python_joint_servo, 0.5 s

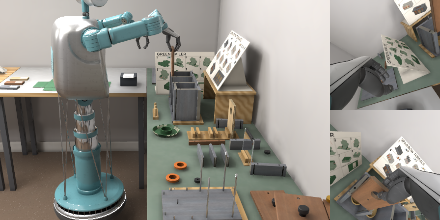R joints 108 12 -93 87 66 -92 89, 550 -40 348, 1 -3 -100, 96 -29 2, 6, tips 15 37 124, 23 58 125, 7 58 125. L joints 69 70 -52 125 62 -82 50, 459 308 302, 0 0 -100, -100 0 0, 22, tips 15 -28 125, 21 -65 126, 4 -65 126. Torso joints 379. Base. Camera -232 -2055 788, 32 88 -36, 94 -34 2
right.servo_j([1.893, 0.217, -1.626, 1.511, 1.147, -1.612, 1.555])
right.gripper.move(0.006)
right.move_thumb(0.015, 0.037, 0.124)
right.move_index(0.023, 0.058, 0.125)
right.move_middle(0.007, 0.058, 0.125)
left.servo_j([1.199, 1.224, -0.913, 2.181, 1.078, -1.432, 0.874])
left.gripper.move(0.022)
left.move_thumb(0.015, -0.028, 0.125)
left.move_index(0.021, -0.065, 0.126)
left.move_middle(0.004, -0.065, 0.126)
torso.move(0.379)
base.move(0.000, 0.000, 0.000)

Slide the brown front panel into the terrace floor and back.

right.servo_j([1.818, 0.234, -1.689, 1.563, 1.070, -1.544, 1.639])
right.gripper.move(0.000)
right.move_thumb(0.018, 0.063, 0.112)
right.move_index(0.021, 0.043, 0.120)
right.move_middle(0.005, 0.045, 0.119)
left.servo_j([1.203, 1.225, -0.910, 2.182, 1.082, -1.436, 0.873])
torso.move(0.377)
